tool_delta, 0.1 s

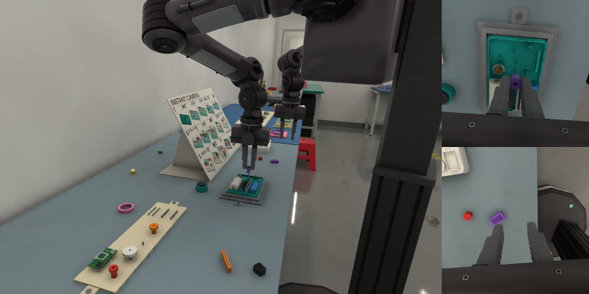R 267 281 1032, 0 100 0, 96 0 -29, 30. L 95 313 796, 0 100 0, 95 0 -30, 14. Base. Camera 391, 1 31 95, 100 -3 0

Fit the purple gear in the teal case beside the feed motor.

R500500500500500500500 L499499503500500500486 B500500500
